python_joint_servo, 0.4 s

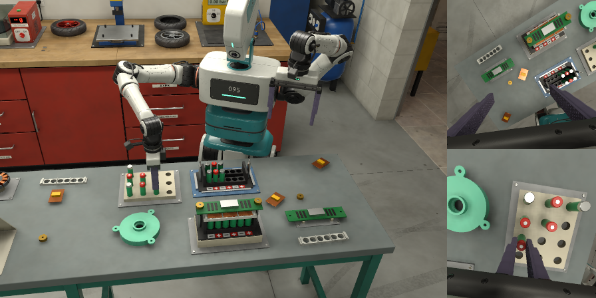R joints 112 34 -119 85 -70 76 -68, 526 -211 68, 0 0 -100, -93 -38 0, 20. L joints 155 28 -133 70 141 -107 28, 437 250 395, 0 0 -100, 0 -100 0, 128. Torso joints 337. Base. Camera 1633 279 1094, -80 -17 -58, -23 97 4
right.servo_j([1.957, 0.591, -2.083, 1.480, -1.217, 1.326, -1.194])
right.gripper.move(0.020)
left.servo_j([2.703, 0.484, -2.319, 1.220, 2.467, -1.869, 0.491])
left.gripper.move(0.128)
torso.move(0.337)
base.move(0.000, 0.000, 0.000)

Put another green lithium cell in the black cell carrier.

right.servo_j([2.064, 0.562, -2.048, 1.492, -1.139, 1.423, -1.160])
right.gripper.move(0.012)
left.servo_j([2.703, 0.484, -2.319, 1.217, 2.466, -1.871, 0.489])
